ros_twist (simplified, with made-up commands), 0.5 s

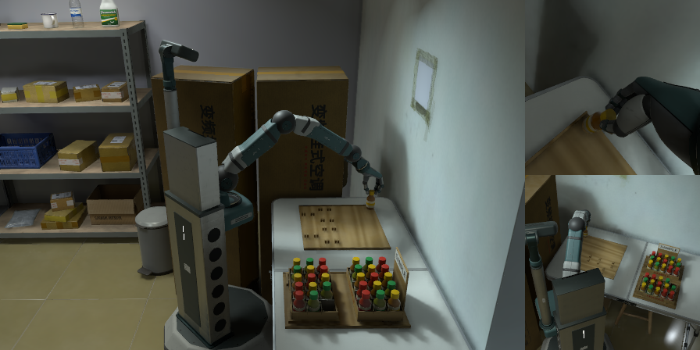R 671 -308 98, 0 0 -100, 88 -47 0, 19, tips 15 28 124, 21 62 125, 4 62 125. Base. Camera -965 -1462 1063, 59 70 -41, 76 -65 -2

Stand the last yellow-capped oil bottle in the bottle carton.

twist: {linear: {x: -0.039, y: -0.020, z: 0.157}, angular: {x: 0.00, y: 0.00, z: -0.06}}
gripper: {position: 0.004}
thumb: {thumb_x: -0.002, thumb_y: 0.000, thumb_z: 0.001}
index: {index_x: 0.001, index_y: -0.002, index_z: 0.000}
middle: {middle_x: 0.000, middle_y: 0.000, middle_z: 0.000}
cmd_vel: {linear: {x: 0.000, y: 0.000}, angular: {z: 0.000}}
